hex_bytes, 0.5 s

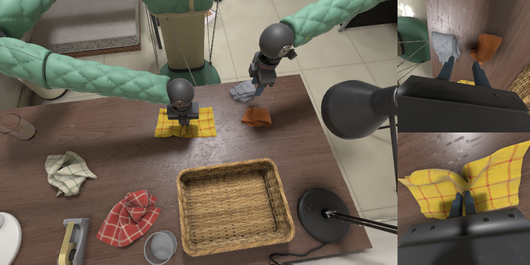R -64 725 355, 0 100 0, 100 0 2, 8. L 205 618 448, 0 100 0, 9 0 -100, 43. Base. Camera 740, -1 92 40, 100 1 0

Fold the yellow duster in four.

7FC80969A8038077FDED58008008008008008009B7800800800
